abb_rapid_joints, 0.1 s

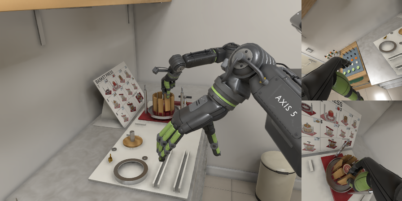R joints 116 69 -117 100 62 -91 96, 482 -475 163, -1 0 -100, 39 -92 0, 5, tips 15 37 124, 24 57 125, 6 57 125, -10 42 56, -22 42 51. L joints 112 65 -73 123 87 -96 58, 405 247 318, 0 -1 -100, -100 -1 0, 96, tips 15 12 123, 21 -106 124, 4 -106 125, -13 -107 122, -28 -104 102. Torso joints 424. Base. Camera 436 693 626, 10 -92 -39, -99 -10 -4
T_ROB_R: MoveAbsJ [116.4,68.9,-116.5,100.2,62.1,-91.3,96.3], vmax, fine, tool0;
T_ROB_R: g_MoveTo 4.9;
T_ROB_R: Set_thumb [15.2,37.2,124.1];
T_ROB_R: Set_index [23.8,57.1,125.4];
T_ROB_R: Set_middle [6.0,57.3,124.9];
T_ROB_R: Set_ring [-10.4,42.4,56.0];
T_ROB_R: Set_little [-22.1,42.1,51.1];
T_ROB_L: MoveAbsJ [112.2,64.8,-73.3,123.5,86.8,-96.2,58.2], vmax, fine, tool0;
T_ROB_L: g_MoveTo 96.0;
T_ROB_L: Set_thumb [15.1,12.0,123.1];
T_ROB_L: Set_index [21.1,-105.6,124.2];
T_ROB_L: Set_middle [4.0,-106.2,125.3];
T_ROB_L: Set_ring [-12.5,-106.9,121.5];
T_ROB_L: Set_little [-28.1,-104.4,102.2];
Set_torso [424.4];
Set_base [0.0,0.0,0.0];

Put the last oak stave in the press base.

T_ROB_R: MoveAbsJ [116.5,70.1,-116.8,102.5,59.4,-90.4,96.1], vmax, fine, tool0;
T_ROB_R: g_MoveTo 0.0;
T_ROB_R: Set_thumb [17.0,53.2,118.1];
T_ROB_R: Set_index [22.5,49.0,122.4];
T_ROB_R: Set_middle [6.0,49.7,121.9];
T_ROB_R: Set_ring [-10.6,42.5,55.7];
T_ROB_R: Set_little [-21.4,41.3,50.7];
